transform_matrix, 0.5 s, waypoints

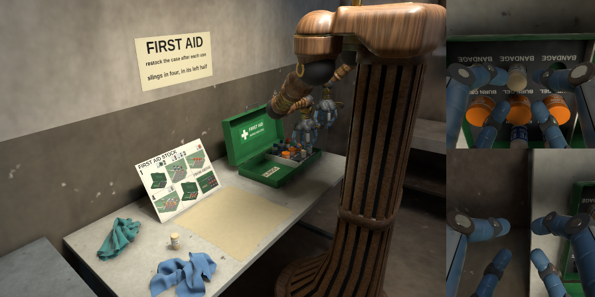R 332 -695 978, 0 0 -100, 79 61 0, 46, tips 0 -33 179, 33 0 179, 0 33 179, -32 0 179. L 368 -438 915, 0 0 -100, -61 79 0, 49, tips 0 35 179, 35 0 179, 0 -35 179, -34 0 179. Base. Camera -291 1266 1678, 56 -73 -40, -81 -59 -5
right matrix: -0.614 0.789 -0.003 0.332 0.789 0.614 0.002 -0.695 0.003 -0.001 -1.000 0.978; gripper: 0.046; thumb: 0.000 -0.033 0.179; index: 0.033 0.000 0.179; middle: 0.000 0.033 0.179; ring: -0.032 0.000 0.179
left matrix: -0.791 -0.612 0.002 0.368 -0.612 0.791 -0.001 -0.438 -0.001 -0.002 -1.000 0.915; gripper: 0.049; thumb: 0.000 0.035 0.179; index: 0.035 0.000 0.179; middle: 0.000 -0.035 0.179; ring: -0.034 0.000 0.179
base: 0.000 0.000 0.000

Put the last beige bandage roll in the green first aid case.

right matrix: -0.614 0.789 -0.003 0.332 0.789 0.614 0.001 -0.695 0.003 -0.002 -1.000 0.978; index: 0.033 0.001 0.179; ring: -0.033 0.000 0.179
left matrix: -0.790 -0.613 0.001 0.387 -0.613 0.790 -0.001 -0.241 0.000 -0.001 -1.000 0.952; gripper: 0.051; index: 0.036 0.000 0.179; middle: 0.000 -0.036 0.179; ring: -0.036 0.000 0.179
